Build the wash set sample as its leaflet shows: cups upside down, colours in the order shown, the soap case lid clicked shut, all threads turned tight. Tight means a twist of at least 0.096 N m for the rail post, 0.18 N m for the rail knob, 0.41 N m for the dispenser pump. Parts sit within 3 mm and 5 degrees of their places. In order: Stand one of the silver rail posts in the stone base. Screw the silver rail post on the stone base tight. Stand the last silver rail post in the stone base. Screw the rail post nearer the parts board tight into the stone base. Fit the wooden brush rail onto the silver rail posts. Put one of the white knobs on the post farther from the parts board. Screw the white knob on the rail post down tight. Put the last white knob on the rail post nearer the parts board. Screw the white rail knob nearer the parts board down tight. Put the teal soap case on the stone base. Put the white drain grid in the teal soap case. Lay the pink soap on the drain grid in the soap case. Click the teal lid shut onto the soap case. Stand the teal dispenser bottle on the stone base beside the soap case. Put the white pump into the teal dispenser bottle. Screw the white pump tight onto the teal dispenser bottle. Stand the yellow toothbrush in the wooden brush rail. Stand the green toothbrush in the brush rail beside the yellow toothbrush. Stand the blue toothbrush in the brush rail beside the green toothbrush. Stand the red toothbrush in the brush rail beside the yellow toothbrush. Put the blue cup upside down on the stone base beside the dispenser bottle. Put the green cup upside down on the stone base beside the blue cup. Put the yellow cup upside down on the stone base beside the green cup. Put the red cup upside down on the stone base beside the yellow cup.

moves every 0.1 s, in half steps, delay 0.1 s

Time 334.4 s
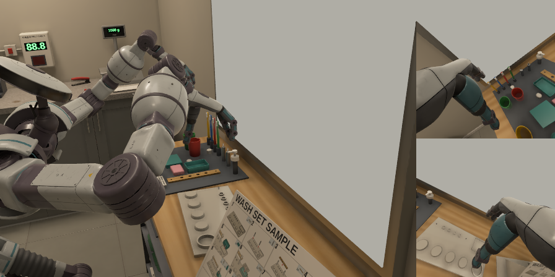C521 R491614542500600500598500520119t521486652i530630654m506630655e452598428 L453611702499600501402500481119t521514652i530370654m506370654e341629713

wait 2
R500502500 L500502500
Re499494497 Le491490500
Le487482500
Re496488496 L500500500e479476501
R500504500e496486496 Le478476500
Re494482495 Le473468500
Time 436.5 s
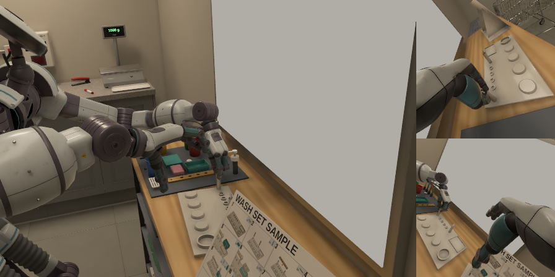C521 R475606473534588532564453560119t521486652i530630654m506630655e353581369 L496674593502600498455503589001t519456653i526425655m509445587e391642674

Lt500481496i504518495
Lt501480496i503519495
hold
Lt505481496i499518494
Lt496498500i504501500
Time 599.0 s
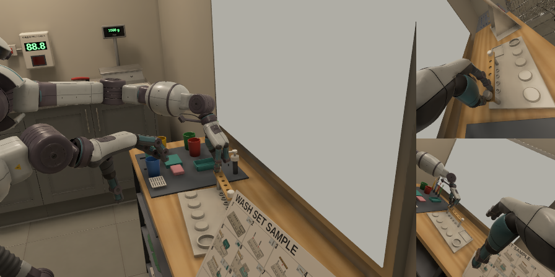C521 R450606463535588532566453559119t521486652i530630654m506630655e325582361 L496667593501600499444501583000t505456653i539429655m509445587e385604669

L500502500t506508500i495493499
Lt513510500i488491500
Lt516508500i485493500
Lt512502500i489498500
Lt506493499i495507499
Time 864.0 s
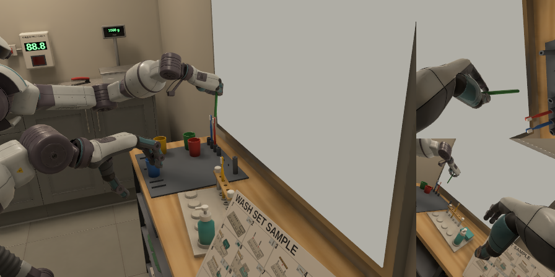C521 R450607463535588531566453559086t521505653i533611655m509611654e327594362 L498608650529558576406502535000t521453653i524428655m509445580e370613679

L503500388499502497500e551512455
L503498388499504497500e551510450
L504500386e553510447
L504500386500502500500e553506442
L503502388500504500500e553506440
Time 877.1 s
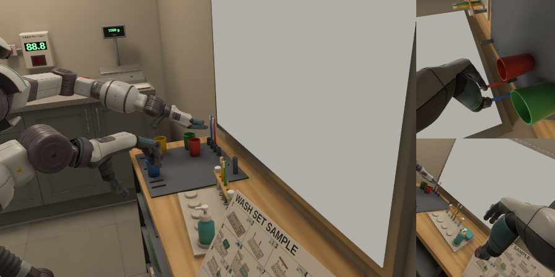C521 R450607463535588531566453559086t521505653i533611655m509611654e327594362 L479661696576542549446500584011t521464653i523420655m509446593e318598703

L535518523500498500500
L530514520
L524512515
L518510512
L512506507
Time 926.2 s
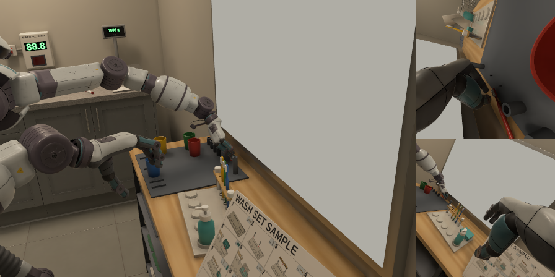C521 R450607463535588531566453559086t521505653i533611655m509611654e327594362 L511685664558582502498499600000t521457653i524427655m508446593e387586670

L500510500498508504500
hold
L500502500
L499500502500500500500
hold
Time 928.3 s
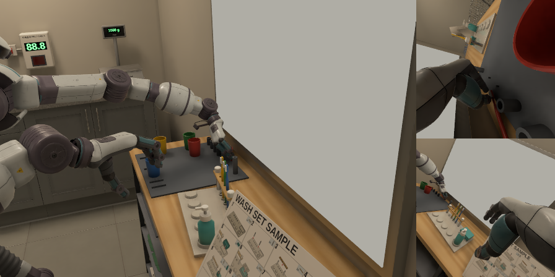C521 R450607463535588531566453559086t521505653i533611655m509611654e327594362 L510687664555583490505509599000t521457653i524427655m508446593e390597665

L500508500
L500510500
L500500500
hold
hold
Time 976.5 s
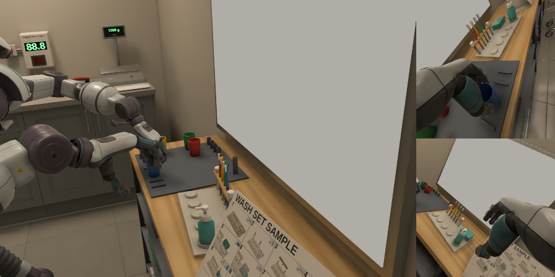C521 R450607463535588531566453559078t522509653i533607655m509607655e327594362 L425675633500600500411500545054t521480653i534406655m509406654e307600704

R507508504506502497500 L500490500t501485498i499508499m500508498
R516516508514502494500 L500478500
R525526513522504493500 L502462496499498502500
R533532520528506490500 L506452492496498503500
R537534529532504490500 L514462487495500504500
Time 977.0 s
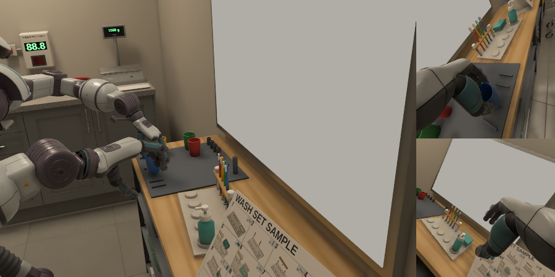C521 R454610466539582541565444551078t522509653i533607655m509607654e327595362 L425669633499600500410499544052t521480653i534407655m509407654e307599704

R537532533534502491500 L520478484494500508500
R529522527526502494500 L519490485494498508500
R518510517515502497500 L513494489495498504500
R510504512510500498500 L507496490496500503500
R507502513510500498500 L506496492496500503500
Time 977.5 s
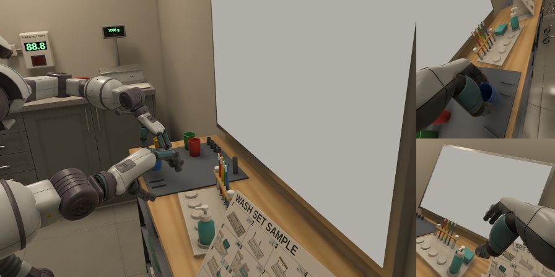C521 R462616473544569557562431536078t522509653i533607655m509607654e333593362 L429664629494600495410497544052t521480653i534407655m509407654e312601703

R509502514510500498500 L509498491496498503500
R511504513509500500500 L512498490496498503500
R510504510509500500500 L510498490496498503500
R510504512510500498500 L509498491496498503500
R508502515510498498500 L510496490494498503500
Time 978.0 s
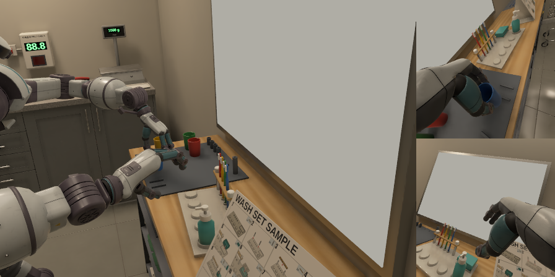C521 R465616477544564563562428530078t522509653i533607655m509607654e336598363 L431664626491599491410496543052t521480653i534407655m509407654e316603702

R509498521511498501500 L513494489492498502500
R511498522512498502500 L514494487492498502500
R511498522511498501500 L514494487492496502500
R509498521511496501500 L514492487489496503500
R509496521511496501500e518536512 L515492485489496503500
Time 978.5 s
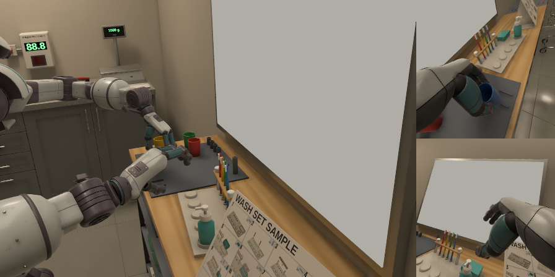C521 R467616482542558570562425524078t522509653i533607655m509607654e341608365 L435662623489598484409496541052t521480653i534407655m509407654e320605701

R509496521511498501500e518532512 L515494485490496502500
R512492529512496502500e526536516 L517490484486494501500
R515486540515492506500e538544522 L519484481479492500500
R517480545517490507500e543544525 L521482477475490500500
R512482541515492506500e538536522 L521478477470488497500
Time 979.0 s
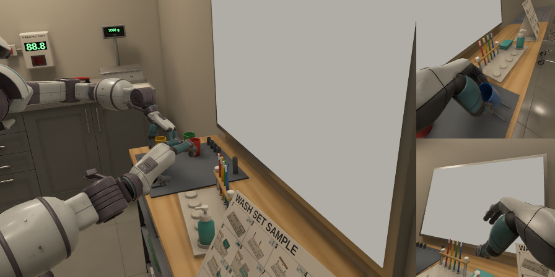C521 R470613491536550579564425518078t522509653i533607655m509607654e348618370 L439659617488594469407500536052t521480653i534407655m509407654e323607700

R508482536512492507500e533526520 L519474476466484496500
R506480540512490507500e538524522 L515472481465482493500
R509478548514488508500e542524523 L512472482466482491500
R509484564518486514500e555534534 L510476485466482491500
R508486579522484518500e561546546 L509476487467482489500
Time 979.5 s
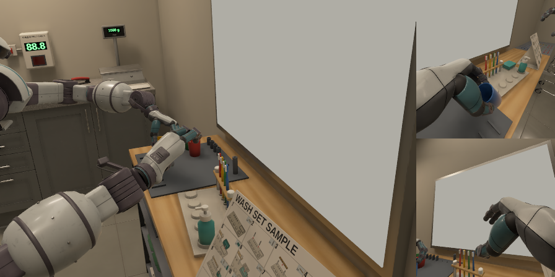C521 R473607504525541588568428515078t522509653i533607655m509607654e359625376 L444651610500581441403513519052t521480653i534407655m509407654e320609701

R505498589525482520500e561556555 L508476486467482489500
R499508590525482520500 L507472483465482488500
R492522591524482522500 L508472481465484488500e482508500
R488532591524482524500 L508472477464486487500e488518496
R485542592523482526500 L512472473464490487500
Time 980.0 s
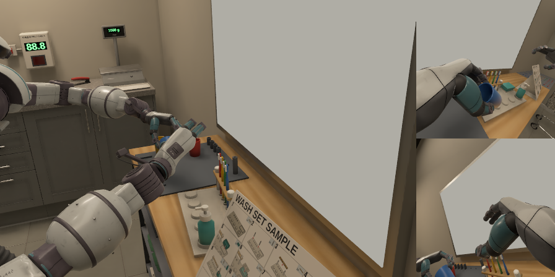C521 R471609528501523597579440513078t522509653i533607655m509607654e374640391 L448642605518558421403526497052t521480653i534407655m509407654e314610701

R482552590521484525500 L514472469464492487500
R481552583520486522500 L519470465465496486500
R480550571516488520500 L521468461463498485500
R484542551512492516500 L523468458463502485500e514652423
R489528533509494509500 L524468454466508484500
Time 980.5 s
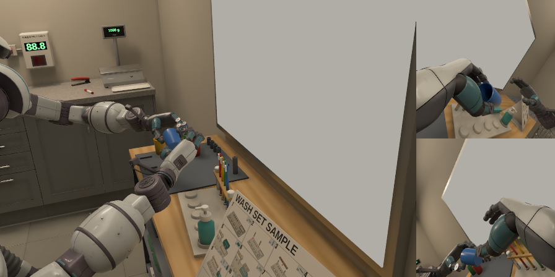C521 R466621551484504599588455516078t522509653i533607655m509607654e378662411 L453632595527527407407534483052t521480653i534407655m509407654e314633693

R494516515504498505500 L526470455470510484500
R498506504501500503500 L526474455474512486500
L520478463482512488500
L514486474487510491500
L507492488
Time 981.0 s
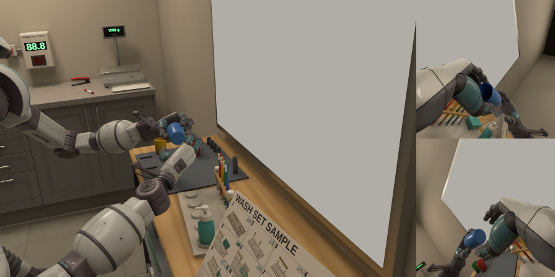C521 R465624554483500598589458516078t522509653i533607655m509607654e376667417 L459624584519502402410541483052t521480653i534407655m509407654e323665669

L502498496
hold
hold
hold
R503496515e516494504 L501500498
R504494534500498500500e529490513
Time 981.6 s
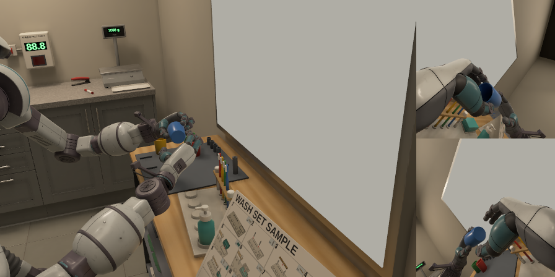C521 R465624554483500598589458516078t522509653i533607655m509607654e376667416 L460623583518500402411542484052t521480653i534407655m509407654e325668666

R503494549
R500494552
R497496544
R496498529
R496500516
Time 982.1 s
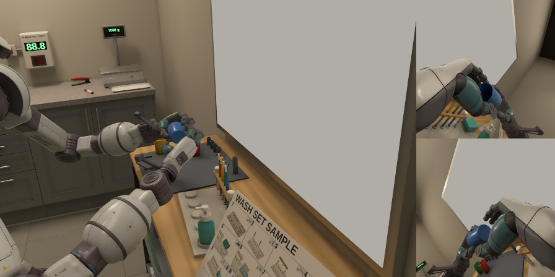C521 R465622565482500598589458517078t522509653i533607655m509607654e384665422 L460623583518500402411542484052t521480653i534407655m509407654e325668665

hold
hold
hold
Rt500503500i500496500m500497500
Rt500504500i500495500m500495500
Rt500504500i500495500
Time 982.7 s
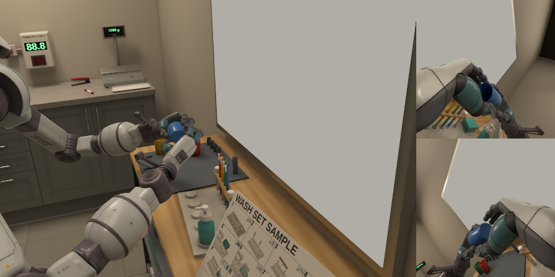C521 R465622567482500598589458517075t522510653i533605655m509606654e385665422 L460623583518500402411542484052t521480653i534407655m509407654e325668666

Rt500504500i500495500m500495500
Rt500504500i500495500m500495500
Rt500504500i500495500m500495500
Rt500504500i500495500m500495500
Rt500504500i500495500m500495500
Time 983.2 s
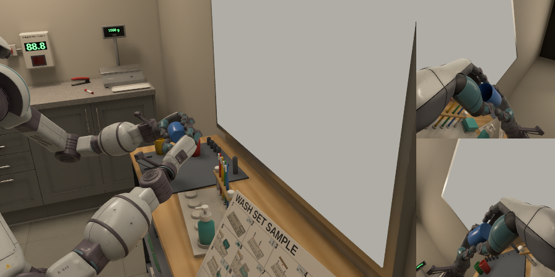C521 R465622567482500598589458517061t522516653i533597655m509598654e385665422 L460623583518500402411542484052t521480653i534407655m509407654e325668666

Rt499504500i500495500m500495500
Rt499504500i500495500m500495500
Rt500504500i500495500m500495500
Rt500504500i501500500m500496500
Rt500501500i500499500m501500500
Rt500506499i500497499m500499499
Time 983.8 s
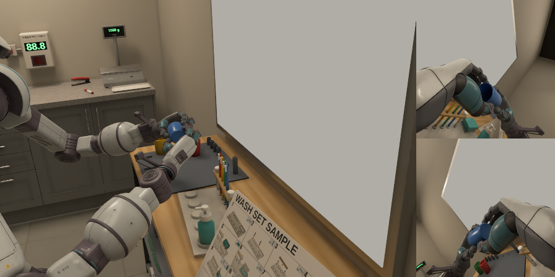C521 R465622567482500598589458516050t521521654i534592655m509591655e385664422 L460623583518500402411542484052t521480653i534407655m509407654e325668666

Rt501511498i499494499m500496499
Rt501515498i499492499m500493499
Rt501513498m500493499
Rt501514498i499491499m500493498
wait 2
Lt501492499i500504499m500503499
Lt501500500i500501500m500501500
Lt500501500i500499500m500499500
hold
Lt499500500i500499500m500499500
Lt500501500i500498500m500498500
Lt500504500i500495500m500494500
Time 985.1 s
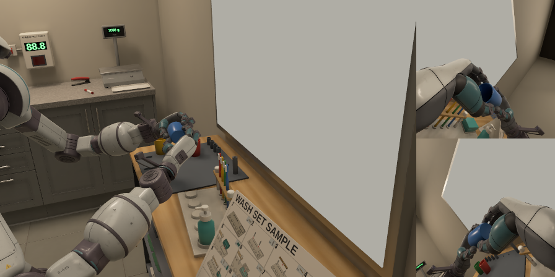C521 R465622567482500598589458516047t521523653i534590655m509590654e385665423 L460623583518500402411542484056t521482653i534405655m509406654e325668666

Lt500508500i500491500m500491500
Lt500510500i500489500m500490500
Lt500506500m500493500
hold
Li500499500
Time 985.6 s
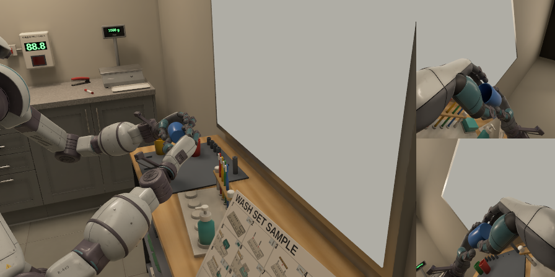C521 R465622567482500598589458517047t521522653i534590655m509590654e385664422 L460623583518500402411542484077t521492653i534394655m509394654e325668665

R501500494 L499500506
R504500484 L497500514
R506500472498500499500 L494502528
R508502459494500499500 L493502544503502499500
R508506459489502499500 L491504559509502500500e482476529
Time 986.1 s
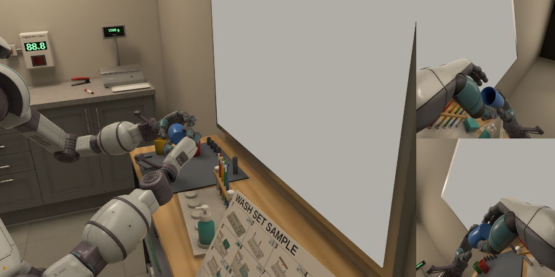C521 R465622563482501598589458517047t521522653i534590655m509590654e384664421 L459624588518500402411542484079t521492653i534393655m509393654e323668666

R506510472485502499500 L492506575518502500500e483454550
R506512480480502499500 L493510580528504499500
R509514480475502496500 L495512577534506500500
R510518476472502497500 L497514569536506501500
R509520475472502497500 L497512557531504501500
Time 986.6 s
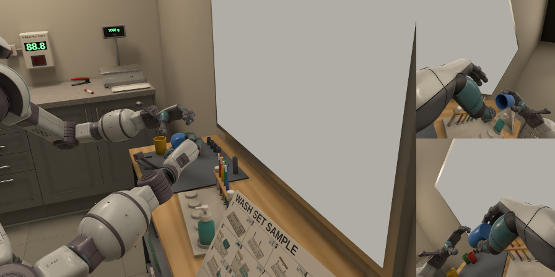C521 R468627555484519597589459522047t521522653i534590655m509590654e388647406 L457627607515522404410544497079t521492653i534393655m509393654e319657678

R509518475473502495500 L497510548527504501500e498446538
R508516477475500496500e528394465 L497510548524502502500
R507518479473498495500e525402475 L497510553526502502500
R506520480473498495500e524402481 L497514553526502502500
R510518478472496492500e522410489 L498512560529500502500
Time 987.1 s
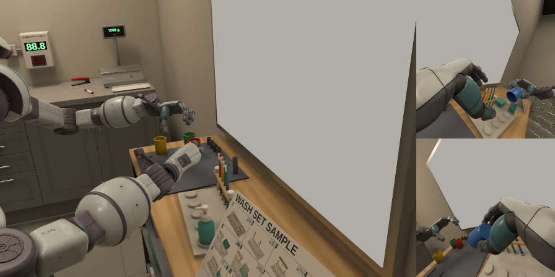C521 R470633549486542590587462531047t521522653i534590655m509590654e396619395 L456631622511545412410542510079t521492653i534393655m509393654e318643688

R510524478469492490500e514436494 L495518572533500502500
R509524480472490489500e510464498 L494520583537498504500
R508520486477490492500 L494520583534494504500
R506516489483490493500 L494520574528492503500
R506512492483488493500 L496512554519494503500
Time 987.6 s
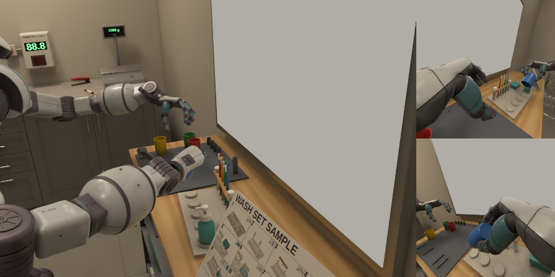C521 R472640544485562577581464546047t521522653i534590655m509590654e400605394 L455638643512569429409536519079t521492653i534393655m509393654e315629695

R506520489479488493500 L497512544514494503500
R510522485472490489500 L499514545514492503500
R511524483465492488500 L500518555516492504500
R511524483464496490500 L503522572522490505500e494468511
R513526484463498489500 L507528585528490508500e502468510
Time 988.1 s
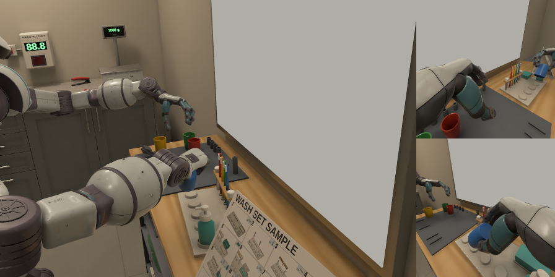C521 R474646539485580557574471561047t521522653i534590655m509590654e403601396 L455643658514580441406530518079t521492653i534393655m509393654e312622698

R516524483461500488500 L511528594532492508500e512474507
R517524482462502491500 L515534594534494509500e523484503
R516522483462502491500 L519534596536496510500
R513526484462504491500 L520536594537496511500
R515522485463506489500 L520534594537496511500
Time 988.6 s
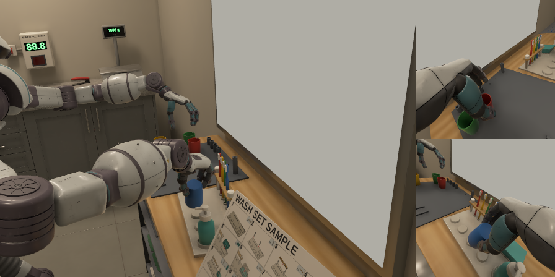C521 R478654533493596526573487567047t521522653i534590655m509590654e409593400 L458652685509594468403516520079t521492653i534393655m509393654e317617699

R513524484464504490500e527480530 L520532590536498510500
R511530488471504491500e523488526 L521530579534498509500
R506536492480502494500e516498520 L518526564528498508500
R502540496488500498500 L512518545521500507500
R501528498 L508510527514500503500
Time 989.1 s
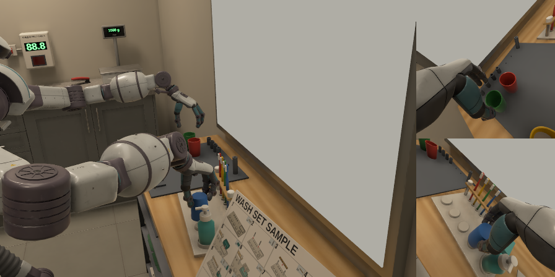C521 R482663529500600501575499566047t521522653i534590655m509590654e415590407 L463661708501600495402502521079t521492653i534393655m509393654e327617697

R497514501
hold
hold
L500500500
hold
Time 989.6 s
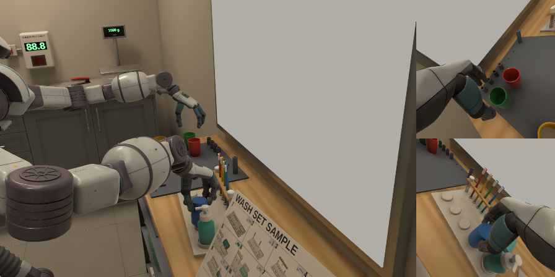C521 R481666529500600500575500567047t521522653i534590655m509590654e415592408 L463661710500600500402500521079t521492653i534393655m509393654e329617697

hold
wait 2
R503502499
R503508499502502501500
R503510499
R504510497503500499500
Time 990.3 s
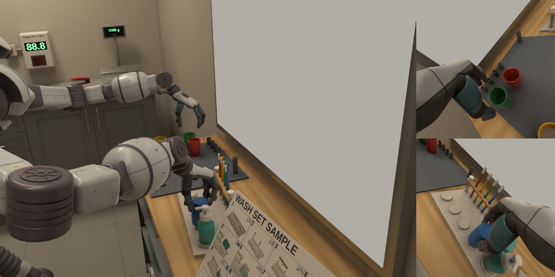C521 R482666529500600500575500566047t521522653i534590655m509590654e415592408 L463661710500600500402500521079t521492653i534393655m509393654e329617697

R501508498t502515498
R499510497502500501500
R500510500
R500510500
R500510500
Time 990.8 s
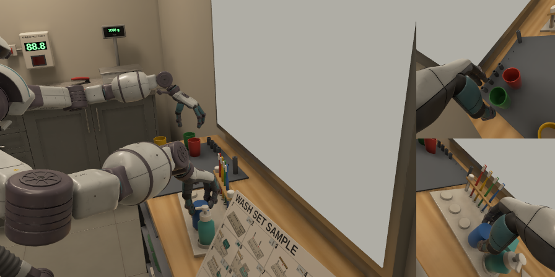C521 R482669528500600502575499566047t522522653i534590655m509590654e415594407 L463661710500600500402500521079t521492653i534393655m509393654e329617697

R500510500
R500510500
R500508500
R500506500
hold
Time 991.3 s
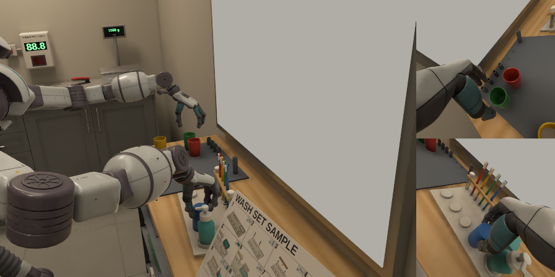C521 R482672528500600502575499566047t522522653i534590655m509589654e415595408 L463661710500600500402500521079t521492653i534393655m509393654e329617697

hold
R500500500
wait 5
L497514489
L493528478
L493544476502498501500
